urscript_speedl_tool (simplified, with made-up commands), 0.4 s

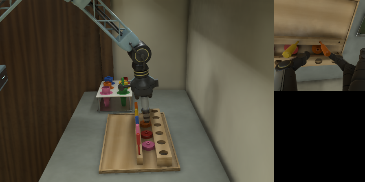R 29 499 1139, 9 99 14, -4 -14 99, 59, tips 0 -42 176, 30 125 157, 0 40 178, -30 125 157. Camera 570, -1 33 94, 100 2 0

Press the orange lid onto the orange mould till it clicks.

speedl(in_tool([0.006, 0.009, 0.065, 0.02, 0.00, 0.01]), a=5)
rq_move(154)
set_thumb([0.000, 0.000, 0.000])
set_index([0.000, 0.000, 0.000])
set_middle([0.000, 0.000, 0.000])
set_ring([0.000, 0.000, 0.000])
